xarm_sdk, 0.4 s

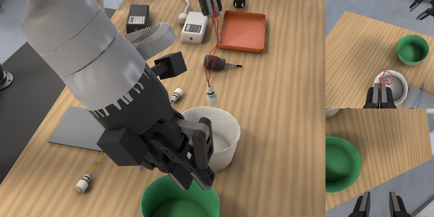R 548 -337 203, 53 9 -84, 84 -15 52, 25. L 509 -97 301, 43 -41 -80, -83 -53 -17, 1. Camera 612 -624 565, -24 71 -67, 95 31 0
right.set_servo_cartesian([547.9, -336.6, 203.0, 148.5, -9.2, 85.3])
right.set_gripper_position(251)
left.set_servo_cartesian([509.4, -97.1, 301.1, -168.2, -34.9, -64.0])
left.set_gripper_position(7)

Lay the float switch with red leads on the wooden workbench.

left.set_servo_cartesian([546.5, -69.4, 298.9, -161.3, -31.6, -73.0])
left.set_gripper_position(12)
